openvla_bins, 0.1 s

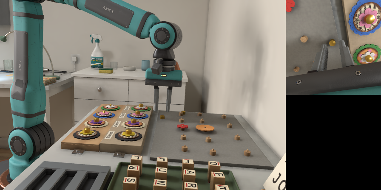R 61 40 884, -4 98 20, -99 -6 10, 25. Camera 264, 3 -98 -21

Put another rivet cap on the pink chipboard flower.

128 128 128 128 128 128 58
